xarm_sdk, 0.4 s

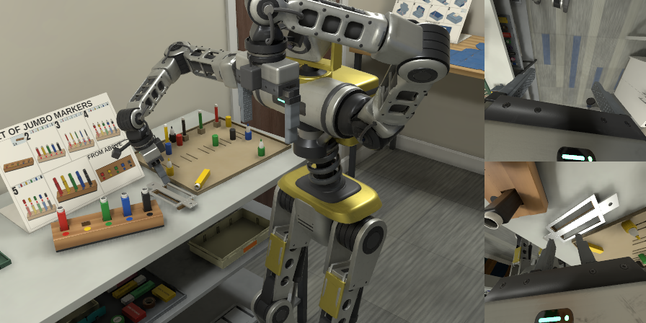R 272 -377 98, -32 12 -94, -24 -97 -4, 39. L 389 259 516, 0 0 -100, 0 100 0, 110. Base. Camera 971 969 935, -52 -71 -47, -79 61 -4
right.set_servo_cartesian([272.3, -377.3, 98.2, -177.4, 19.8, -13.1])
right.set_gripper_position(302)
left.set_servo_cartesian([389.2, 259.2, 516.5, 180.0, 0.0, -179.9])
left.set_gripper_position(850)
base.move(0.0, 0.0, 0.0)

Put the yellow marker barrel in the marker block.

right.set_servo_cartesian([219.5, -371.3, 94.4, -183.4, 28.1, 12.7])
left.set_servo_cartesian([389.3, 259.3, 516.4, 180.0, 0.0, -179.9])
